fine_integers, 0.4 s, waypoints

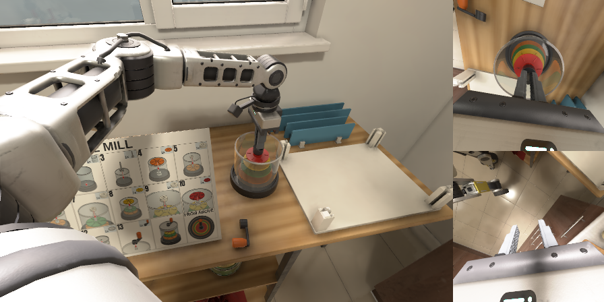R 348 -250 1137, 0 0 -100, 100 0 0, 41. L 544 225 954, 0 0 -100, 69 72 0, 9. Base. Head 34 43. Camera 108 46 1353, 61 41 -68, 56 -83 0
34842,-25042,113692,-22211,-22191,-55,4089,54376,22454,95350,11650,29144,25,908,0,0,0,5923,7528

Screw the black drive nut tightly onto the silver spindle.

34915,-25008,113677,-22207,-22192,-43,4089,54361,22451,94747,24004,20328,50,0,2,2,-1,5911,7527
